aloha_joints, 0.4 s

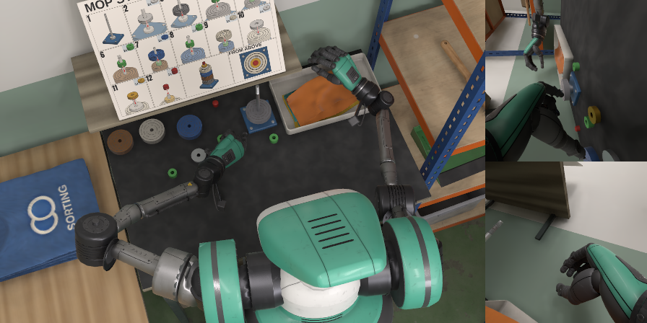R joints 46 5 5 46 115 -58 -104, 710 -119 134, 62 71 -34, 27 21 94, 20, tips 15 29 124, 21 64 125, 4 65 125, -12 64 122, -28 67 109. L joints 91 65 -116 120 -9 -27 35, 527 161 63, 75 16 -64, -28 95 -10, 71, tips 15 12 123, 15 -106 124, 6 -44 76, -10 -40 69, -22 -38 65. Torso joints 247. Base. Camera -278 143 1709, 41 -1 -91, -12 -99 -4
[1.597, 1.131, -2.032, 2.100, -0.162, -0.474, 0.609, 0.74, 0.015, 0.012, 0.123, 0.015, -0.106, 0.124, 0.006, -0.044, 0.076, -0.010, -0.040, 0.069, -0.022, -0.038, 0.065, 0.804, 0.089, 0.085, 0.797, 2.005, -1.004, -1.814, 0.21, 0.015, 0.029, 0.124, 0.021, 0.064, 0.125, 0.004, 0.065, 0.125, -0.012, 0.064, 0.122, -0.028, 0.067, 0.109, 0.247, 0.000, 0.000, 0.000]

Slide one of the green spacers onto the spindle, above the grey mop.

[1.619, 1.123, -2.050, 2.090, -0.131, -0.466, 0.577, 0.55, 0.015, 0.000, 0.125, 0.015, -0.089, 0.126, 0.006, -0.044, 0.074, -0.010, -0.040, 0.066, -0.021, -0.039, 0.060, 0.805, 0.089, 0.085, 0.796, 2.005, -1.004, -1.814, 0.21, 0.015, 0.029, 0.125, 0.021, 0.064, 0.125, 0.004, 0.065, 0.125, -0.012, 0.065, 0.122, -0.028, 0.067, 0.109, 0.247, 0.000, 0.000, 0.000]
